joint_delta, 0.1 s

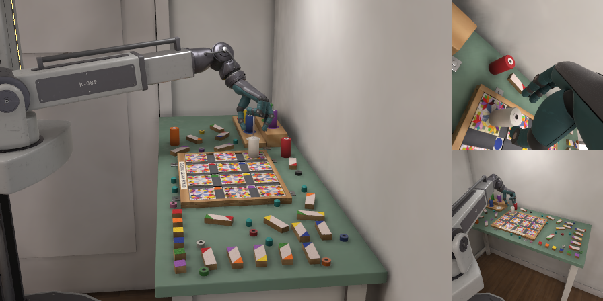R joints -35 95 123 -36 -74 32, 652 297 107, 0 -33 -94, 100 1 0, 47, tips 14 16 122, 24 78 123, 6 78 123, -8 31 78, -18 32 70. Torso joints 550. Base. Camera 814 -1173 557, -16 93 -34, 99 17 0

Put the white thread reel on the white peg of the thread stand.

R524507483564541511501t500500500i500500500m500500500r500500500l500500501 B500500500
